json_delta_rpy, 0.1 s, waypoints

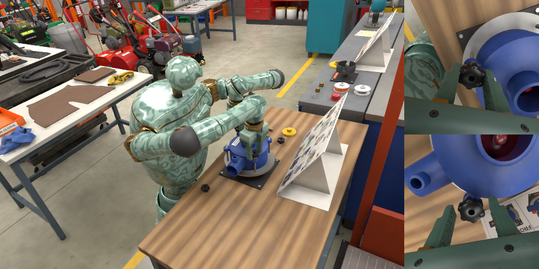R 469 -8 1008, -1 -1 -100, 24 97 -1, 48. L 334 117 1006, 0 1 -100, 85 -52 0, 32. Base. Camera 864 -778 1717, -53 63 -57, 82 56 -13

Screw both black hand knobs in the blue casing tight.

{"right": {"position": {"x": 0.0, "y": -0.1, "z": 0.0}, "rotation": {"roll": 0.0, "pitch": -0.1, "yaw": -0.9}, "grip": 0.07}, "left": {"position": {"x": 1.0, "y": -1.2, "z": 0.6}, "rotation": {"roll": 0.1, "pitch": 0.1, "yaw": 0.0}, "grip": 0.20}, "base": {"forward": -0.2, "left": 0.7, "turn_left": 0.0}}
